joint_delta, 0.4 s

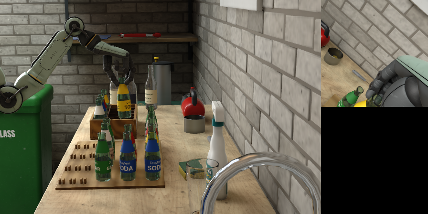R joints 56 23 118 -9 -93 5, 405 -507 1161, 5 -19 -98, 41 -89 19, 16, tips 19 36 148, 31 71 150, 7 71 150, -13 52 68. Torso joints 770. Base. Camera -1303 -1178 1466, 93 29 -22, 29 -96 -1

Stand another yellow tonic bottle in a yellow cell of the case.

R401559485450451519485t502520494i498490497m500491497r500500500 B500500500
